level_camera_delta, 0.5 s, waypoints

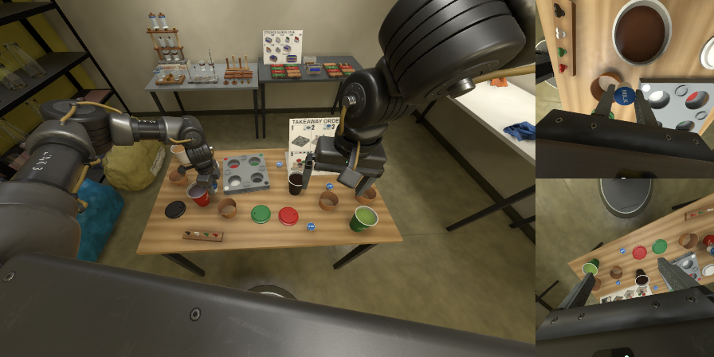R 146 332 231, 0 100 0, -99 0 15, 110. L -233 633 434, 0 100 -1, 6 1 100, 34. Base. Camera 777, 0 80 61, 100 0 0

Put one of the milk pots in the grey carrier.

R500500500500500500500 L600544571501511500494
